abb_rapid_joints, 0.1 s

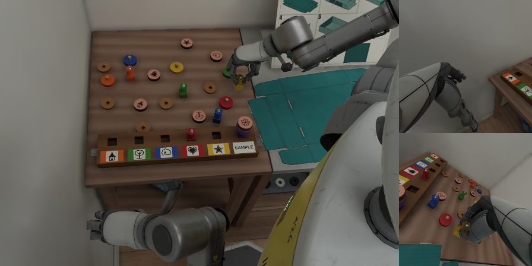R joints -33 89 -20 118 24 -11 46, 373 -516 851, 0 0 -100, 95 32 0, 8, tips 17 39 134, 26 63 135, 6 64 135, -11 45 62. L joints 2 7 -56 134 -33 -105 80, 410 46 926, 19 -29 -94, -86 -51 -2, 104, tips 9 10 133, 25 -112 135, 6 -113 135, -11 -113 131. Torso joints 791. Base. Camera 202 209 1718, 19 -48 -86, -88 -47 7
T_ROB_R: MoveAbsJ [-32.6,89.1,-20.1,118.3,24.0,-11.3,45.7], vmax, fine, tool0;
T_ROB_R: g_MoveTo 7.8;
T_ROB_R: Set_thumb [16.8,39.4,133.6];
T_ROB_R: Set_index [25.6,63.2,134.9];
T_ROB_R: Set_middle [6.2,63.6,134.8];
T_ROB_R: Set_ring [-11.0,44.6,62.0];
T_ROB_L: MoveAbsJ [1.8,7.1,-56.2,133.6,-33.3,-104.8,79.6], vmax, fine, tool0;
T_ROB_L: g_MoveTo 103.7;
T_ROB_L: Set_thumb [8.8,9.9,133.1];
T_ROB_L: Set_index [24.9,-112.4,134.9];
T_ROB_L: Set_middle [6.5,-112.6,135.3];
T_ROB_L: Set_ring [-11.4,-113.3,131.3];
Set_torso [790.7];
Set_base [0.0,0.0,0.0];

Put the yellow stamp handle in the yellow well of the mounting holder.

T_ROB_R: MoveAbsJ [-33.6,88.3,-18.2,125.7,21.1,-17.7,47.1], vmax, fine, tool0;
T_ROB_R: g_MoveTo 0.0;
T_ROB_R: Set_thumb [16.8,52.4,129.6];
T_ROB_R: Set_index [24.6,56.2,132.9];
T_ROB_R: Set_middle [6.1,57.0,132.1];
T_ROB_R: Set_ring [-11.0,45.1,60.9];
